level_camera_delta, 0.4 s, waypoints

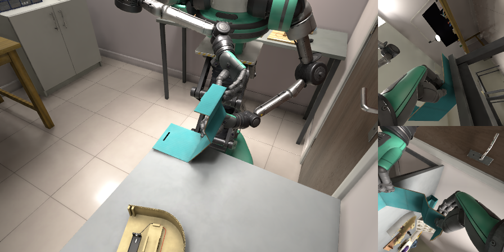R 107 393 567, -46 34 -82, 88 29 -37, 6, tips 15 32 124, 21 55 126, 4 53 125, -13 52 122, -28 55 110. L 66 581 594, -52 -2 -86, 82 27 -50, 0, tips 15 -40 124, 21 -53 126, 4 -50 125, -12 -47 122, -28 -49 109. Base. Camera 1405, 1 67 74, 100 -1 0

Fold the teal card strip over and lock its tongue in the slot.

R461521520489500479494t500508499i500494499m500496499r500497500l500497500 L501501500501500503500t500469485i498524488m501507496r501504498l500499500 B500500500
